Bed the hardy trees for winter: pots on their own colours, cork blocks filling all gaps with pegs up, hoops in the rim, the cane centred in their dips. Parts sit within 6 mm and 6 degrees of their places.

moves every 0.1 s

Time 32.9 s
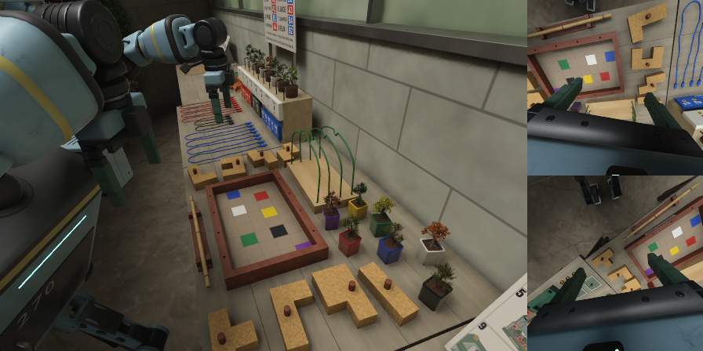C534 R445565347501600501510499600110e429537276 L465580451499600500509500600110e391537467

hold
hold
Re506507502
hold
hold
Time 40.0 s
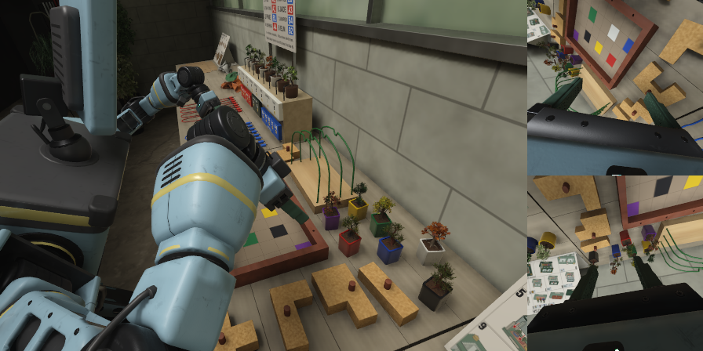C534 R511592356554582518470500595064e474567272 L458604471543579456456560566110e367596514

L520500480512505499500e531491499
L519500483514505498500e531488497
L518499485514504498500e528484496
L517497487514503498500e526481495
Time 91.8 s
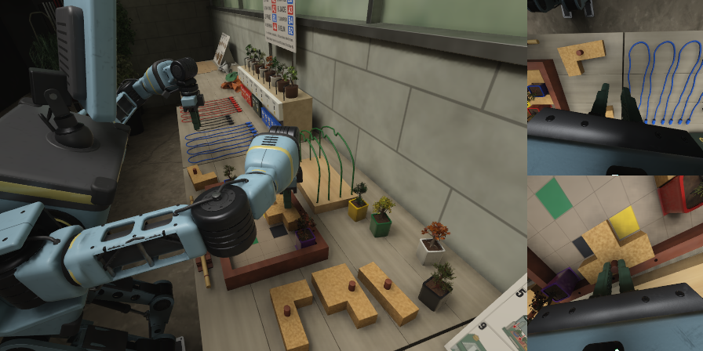C534 R509638412501600500497500600012e479584341 L428610501500600500495500600023e360581529

R500505500
R500505500
R499505500
hold
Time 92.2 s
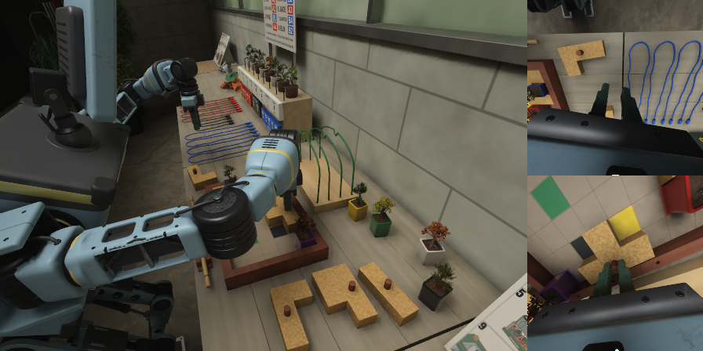C534 R509640412501600500497500600012e479585341 L428610501500600500495500600023e360581529

R500501500501500500510
hold
hold
hold
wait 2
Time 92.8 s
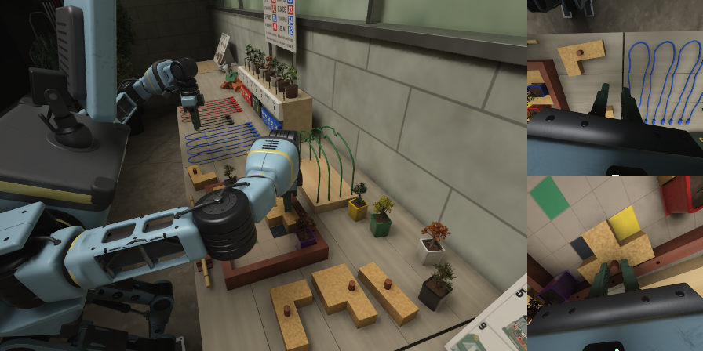C534 R509640412501600501497499600022e479585340 L428610501500600500495500600023e360581529

R500495500
R500490500
R500483500
R500479500
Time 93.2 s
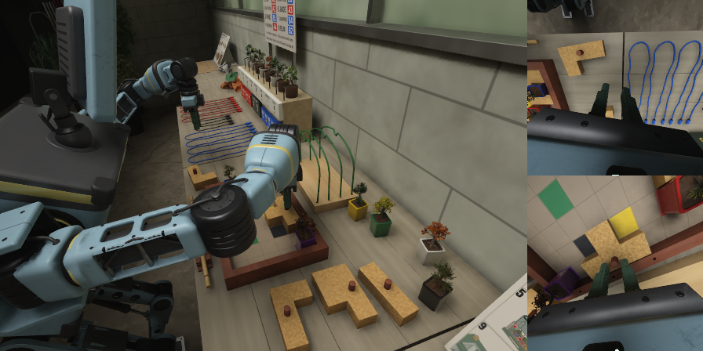C534 R509635411501600501497499600022e479584340 L428610501500600500495500600023e360581529

R500481500
R500488500
R500494500499500501500
hold
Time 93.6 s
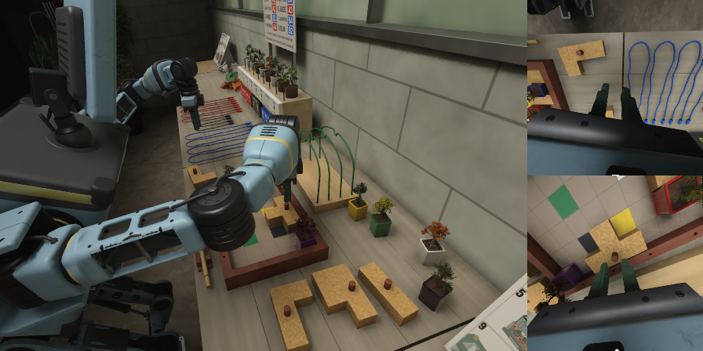C534 R509630412501600500497500600022e478581341 L428610501500600500495500600023e360581529

hold
hold
B502497500
B510491500
B519484500
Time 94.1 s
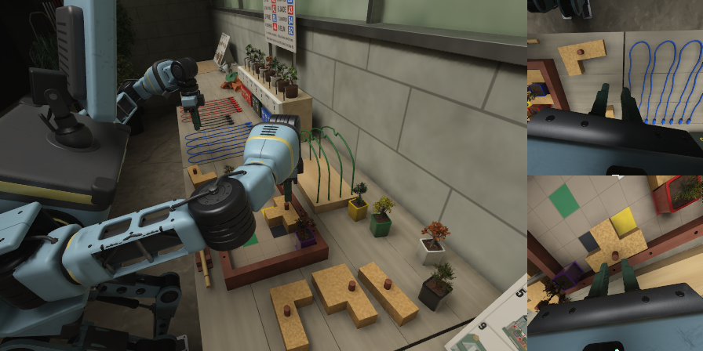C534 R510630411501600500497500600022e480581340 L428610501500600499495501600023e362581528

B528477500
B533472500
B534470501
B531473501
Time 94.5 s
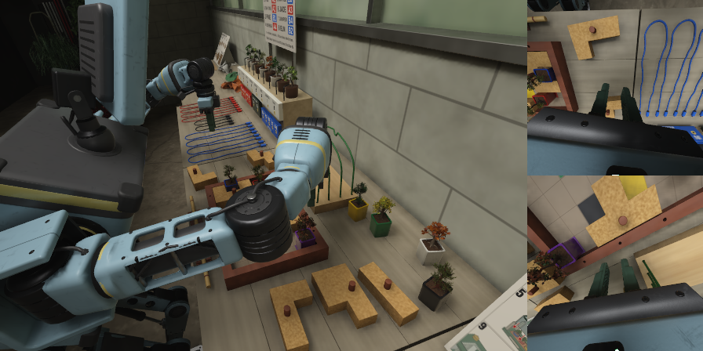C534 R525630405501600500497500600022e496581334 L444610495500600500495500600023e378581521

B525479500
B516487500
hold
hold
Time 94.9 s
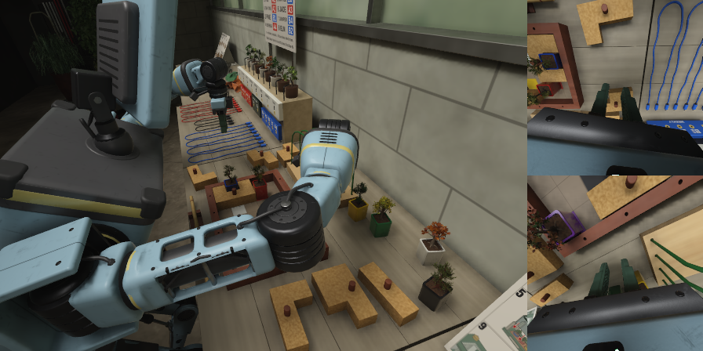C534 R537630400500600500497500600022e506581330 L456610490499600500495500600023e387581518

R497497500500500500511 L498500501500500500511 B500500500
R498494497 L505502501
R500488492500501501500 L514504502499500500500
R495476486499502500500 L522507506
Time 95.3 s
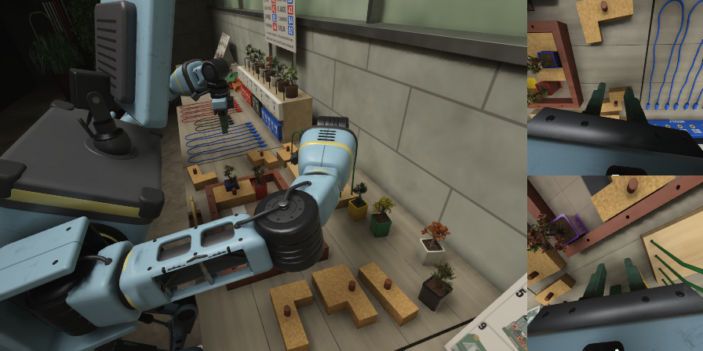C534 R536627399500600500497500600033e506579329 L458611490499600499495501600034e389580518

R488466479499503500500 L528510510
R484467468500504500500 L537512511
R483474459500506500500 L543514512501501500500
R480484453500507501500 L546515513e535496493
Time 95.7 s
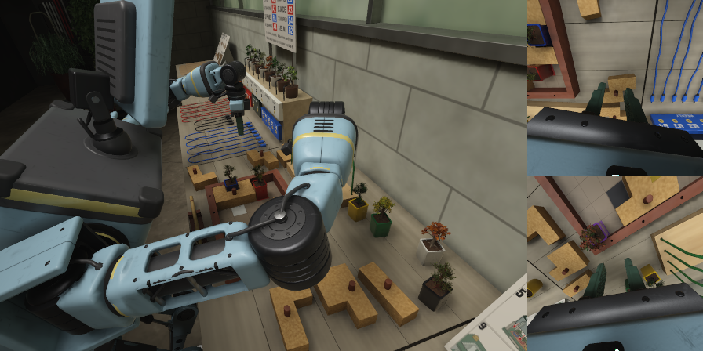C534 R529614386501600500503500600033e506573314 L473616495499600499495501600034e401580516

R477493451500507501500 L545514513
R476499450500506500500 L544514514
R476501450500506500500 L544515514
R477505450500507501500e486504450 L545515513
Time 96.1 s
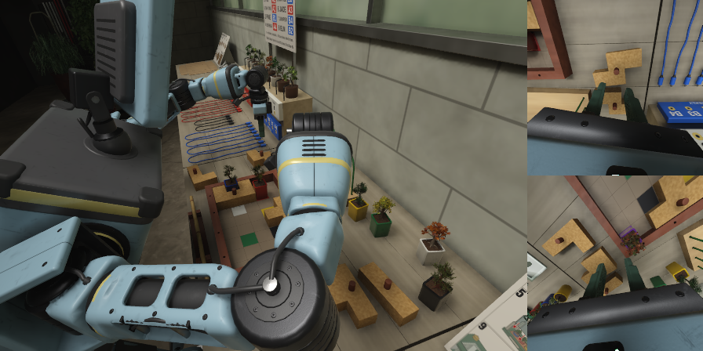C534 R519612365501600500513499599033e502573291 L492622500499600499496501600034e417580511

R477509450499507501500e482504449 L544514513501500499500
R478516452499506501500 L540513512
R478521454500506501500 L535511511
R480525458500506501500 L526508508
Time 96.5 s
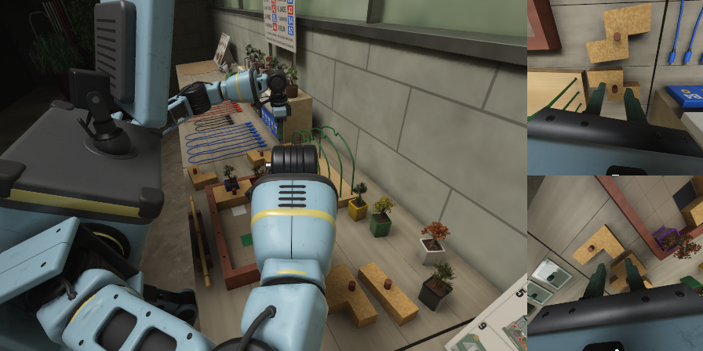C534 R510617347501600500521500598033e493577270 L508628504499600499496501600034e433582502

R483524463500505501500 L516505504
R487518474500503501500 L507502502
R492512485500502500500
R497506493
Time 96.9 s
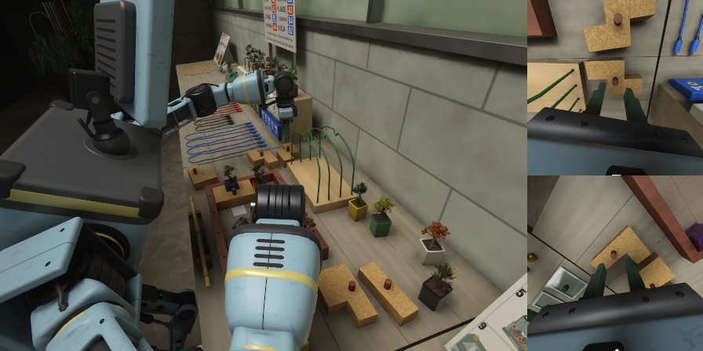C534 R503626333500600501528499596033e485583259 L514629506499600500496500600034e437583499

R499502498
hold
hold
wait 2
L500500501
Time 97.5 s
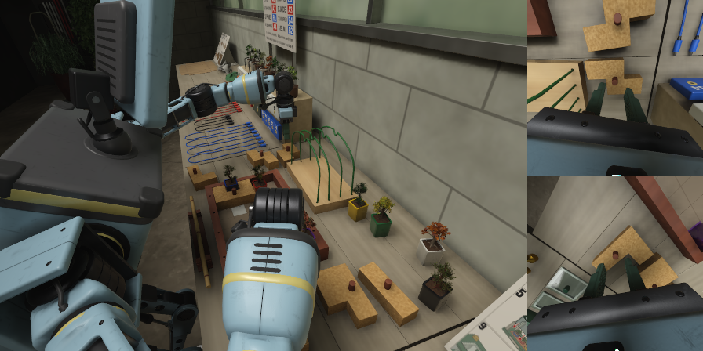C534 R503627332501600500528499596033e485583258 L514629506500600500496500600034e437583499

hold
hold
hold
R500505500
R499511500
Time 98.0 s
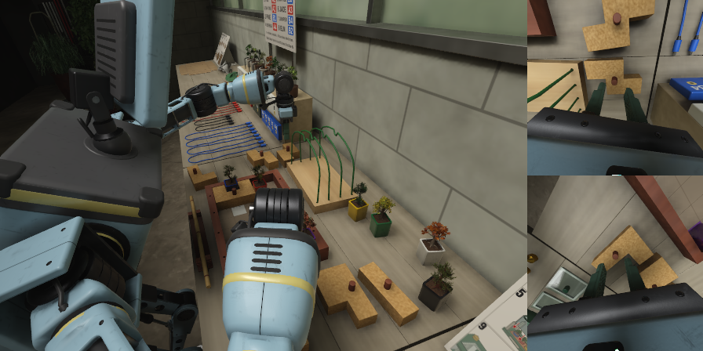C534 R503628332501600500528500596033e485584258 L514629506500600500496500600034e437583499

R500519499
R502524499
R502524499
R501520500
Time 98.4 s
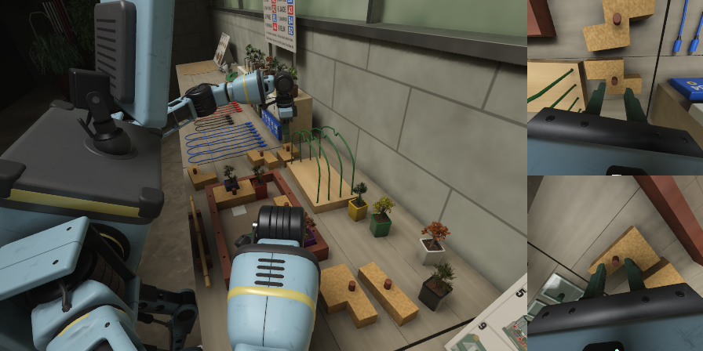C534 R503636332500600500528500596033e485587258 L514629506500600500496500600034e437583499

R500516500e500502500
R499512500
R500506500
hold
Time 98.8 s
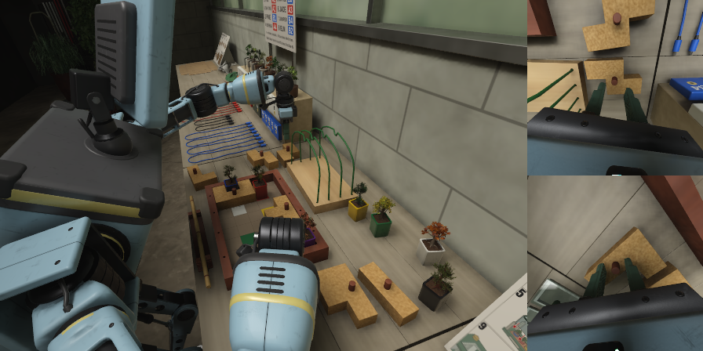C534 R503643332501600500528500596033e485588257 L514629506500600500496500600034e437583499

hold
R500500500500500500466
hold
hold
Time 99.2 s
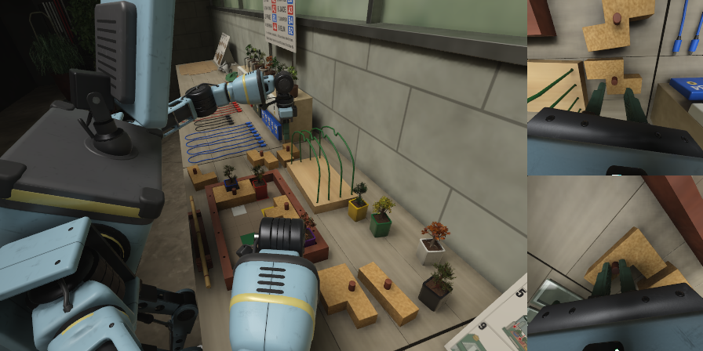C534 R503643332501600500528500596015e485588257 L514629506500600500496500600034e437583499

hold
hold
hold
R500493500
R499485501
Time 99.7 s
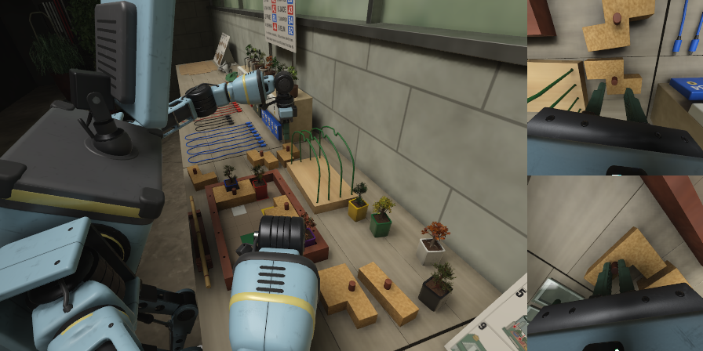C534 R503642332501600500528500596012e485588257 L514629506500600500496500600034e437583499

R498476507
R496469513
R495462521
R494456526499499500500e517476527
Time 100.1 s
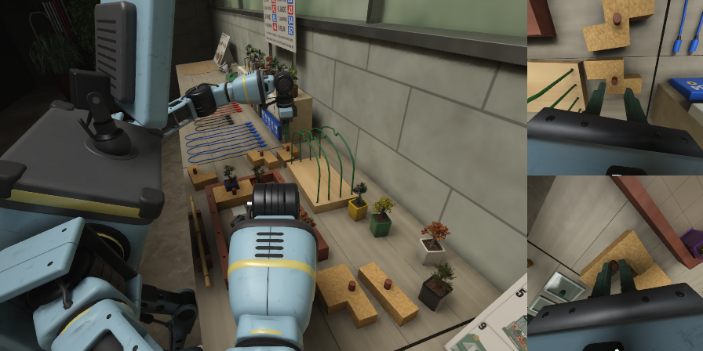C534 R502626339501600500528500596015e488583262 L514629506500600500496500600034e437583499

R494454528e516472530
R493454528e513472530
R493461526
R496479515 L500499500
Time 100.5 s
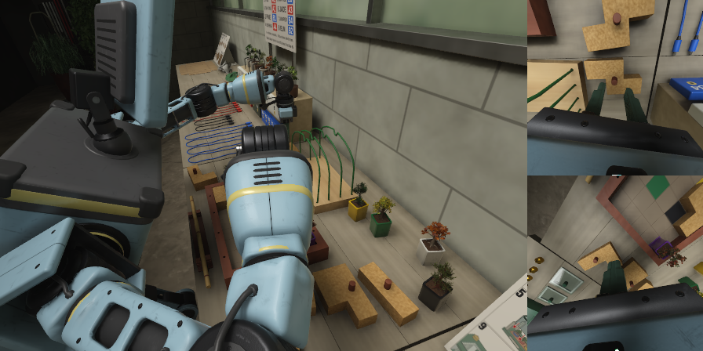C534 R499608350501600500527500596000e494571275 L514629506500600500496500600034e437583499

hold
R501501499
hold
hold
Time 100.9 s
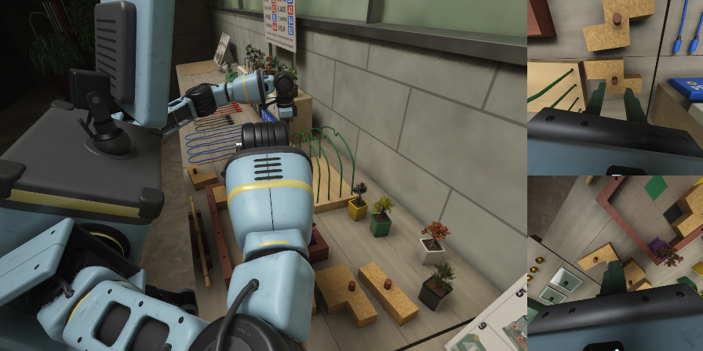C534 R499608350501600500527500596000e495571276 L514629506500600500496500600034e437583499

R501503497500500500534 L497499500500497500500
R501507492 L494498499499492500500
R503514485 L490497498499485500500
R504520478501499500500 L486496496500479500500
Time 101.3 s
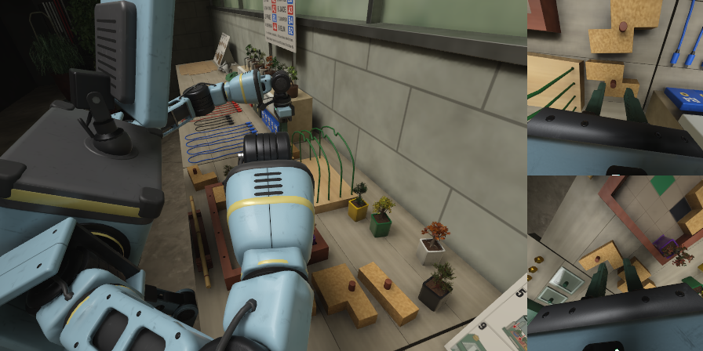C534 R500613346501600500527500596034e493573272 L511629506500600499479501598034e435583501

R505526472 L483497495500474500500
R506529469 L481498494500471501500
R506527471500499500500 L480499494500470501500e480499511
R505523475 L480500495500469500500e479497511
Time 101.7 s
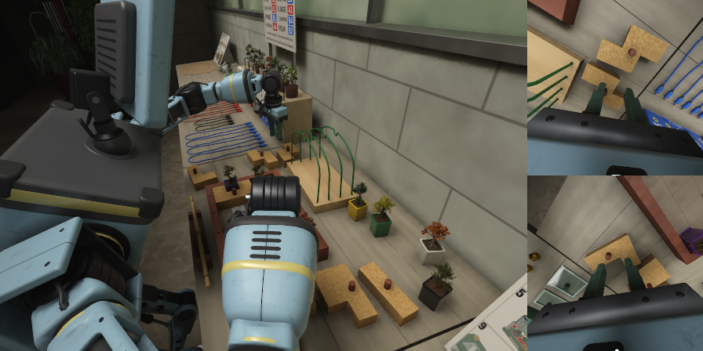C534 R502624333500600501526499597034e486582260 L502628503500600500440500580034e426582507

R503516482 L479500495499469500500
R502510490 L479500494499469501500
R501505496 L480500494499469501500
L480500494499470501500
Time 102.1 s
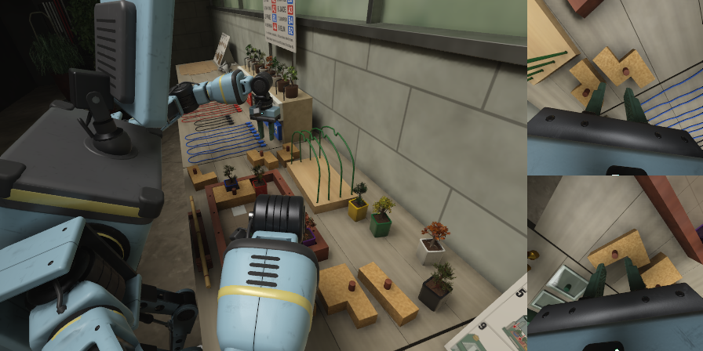C534 R503628329500600501526499597034e482585256 L493628501500600500410500544034e418583511

L481500495500472501500
L484500496500476500500e484499505
L489500497500482500500e490497503
L493500498500489500500
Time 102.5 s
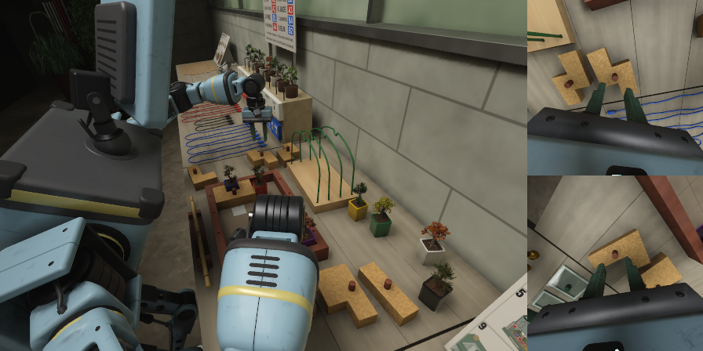C534 R503628329501600500526499597034e482585256 L487628500500600500401500514034e411583513

hold
L499500500499499500500
hold
hold
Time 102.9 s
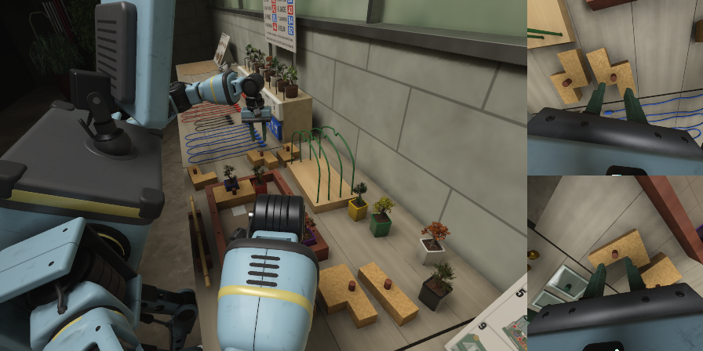C534 R503628329501600500526499597034e482585256 L487628500500600499401500512034e411583514

R500505500
R500511500
R500519499e497503496
R500524499501499500500
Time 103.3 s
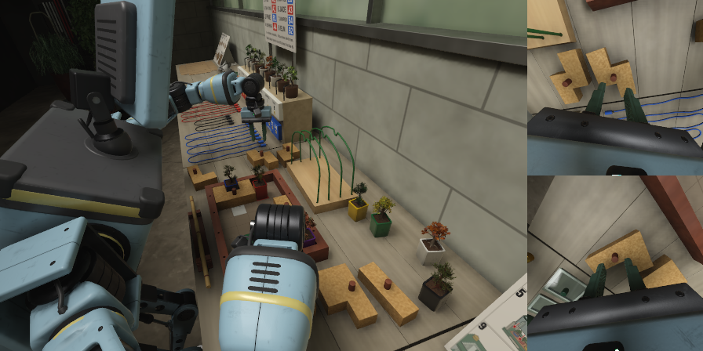C534 R503634329501600501525499597034e482586255 L487628500500600499401500512034e411582514

R500523499
R500519500
R500515500
R500512500
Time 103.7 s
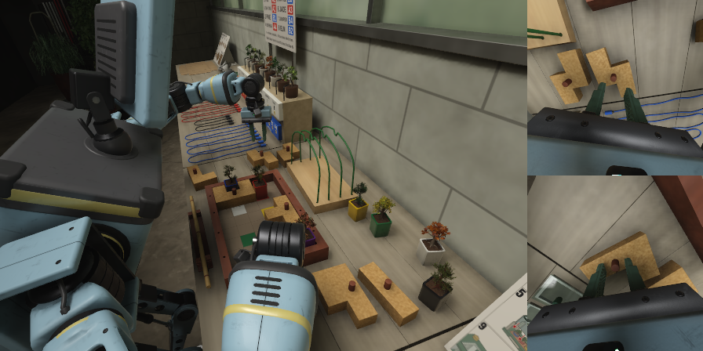C534 R503642329501600501525499597034e482589254 L487628500500600499401500512034e411582514

hold
R500502500
R500500500
R500500500500500500466
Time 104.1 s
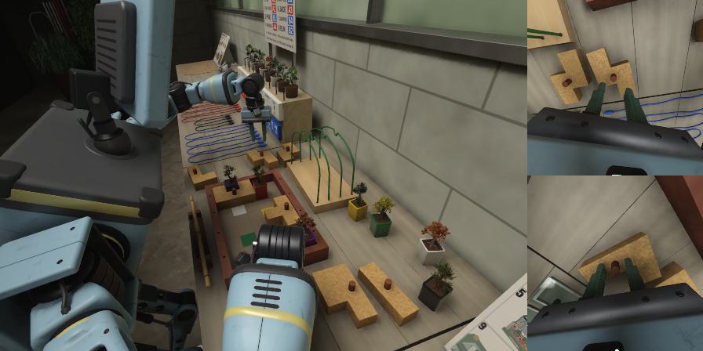C534 R503643329501600501525499597033e482589254 L487628500500600499401500512034e411582514

hold
hold
hold
hold
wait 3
